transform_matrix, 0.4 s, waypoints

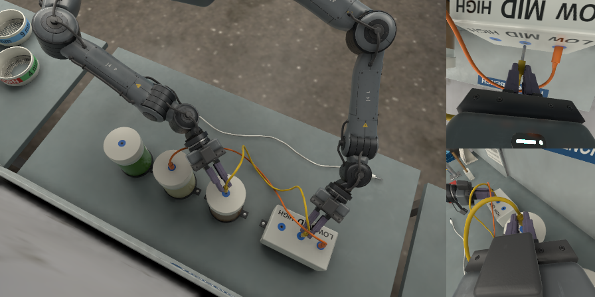R 549 310 227, 57 71 -41, 77 -63 0, 13. L 586 568 143, 83 -37 -41, 41 91 1, 13. Base. Camera 757 380 998, -37 -12 -92, -29 96 -1
right matrix: 0.264 0.775 0.575 0.549 0.320 -0.632 0.706 0.310 0.910 -0.002 -0.415 0.227; gripper: 0.013
left matrix: -0.371 0.409 0.834 0.586 0.172 0.913 -0.371 0.568 -0.913 0.006 -0.408 0.143; gripper: 0.013
base: 0.000 0.000 0.000

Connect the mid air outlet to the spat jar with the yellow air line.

right matrix: 0.264 0.775 0.574 0.548 0.320 -0.632 0.706 0.310 0.910 -0.002 -0.415 0.218; gripper: 0.000
left matrix: -0.383 0.409 0.829 0.586 0.167 0.913 -0.373 0.568 -0.908 -0.004 -0.418 0.133; gripper: 0.000
